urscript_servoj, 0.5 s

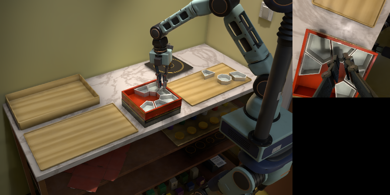R joints -27 34 -7 96 3 55 74, 490 184 950, -7 -5 -100, -80 -59 8, 13. Torso joints 370. Base. Camera -617 995 1830, 69 -44 -58, -54 -84 1
servoj([-0.4798, 0.5882, -0.1187, 1.6773, 0.0553, 0.9623, 1.2837])
rq_move(231)
set_torso([0.370])
set_base([0.000, 0.000, 0.0000])

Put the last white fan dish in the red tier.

servoj([-0.2429, 0.5801, -0.1196, 1.6925, 0.0118, 0.9376, 0.8852])
